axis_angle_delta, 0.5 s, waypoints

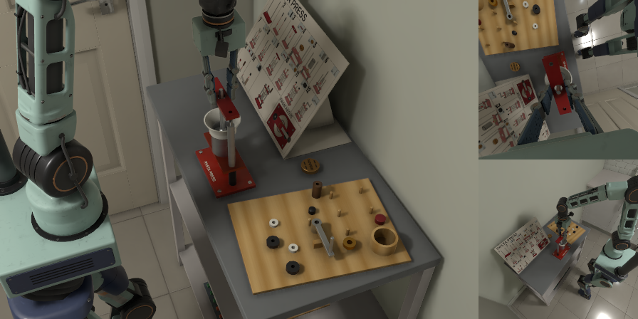R 404 150 249, 0 -1 -100, -100 0 0, 31. Base. Camera 82 -848 1089, 24 66 -71, 94 -35 -1

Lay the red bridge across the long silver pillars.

position: 0.1 0.1 -1.3; gripper: 1.9
base: 0.0 0.0 0.0
